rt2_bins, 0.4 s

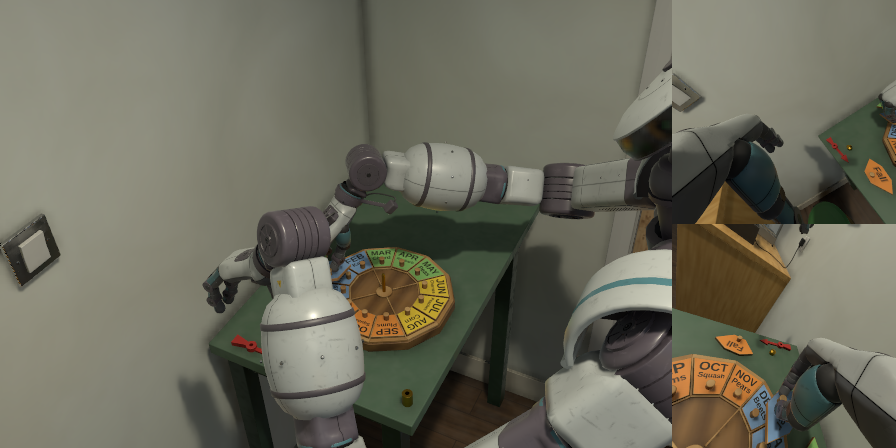R 757 -157 103, 7 -5 -100, 50 87 -1, 0, tips 21 44 153, 24 72 155, 9 55 79. L 673 188 315, 0 0 -100, -100 0 0, 119, tips 21 14 152, 30 -130 154, 6 -130 154. Base. Camera 45 870 1205, 43 -66 -62, -86 -50 -8

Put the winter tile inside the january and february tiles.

0 103 112 126 126 126 212 255 129 128 129 128 128 128 128 128 128 128 128 128 128 128 128 0 128 128 128 128 128 128 128 128 128 128 128 128
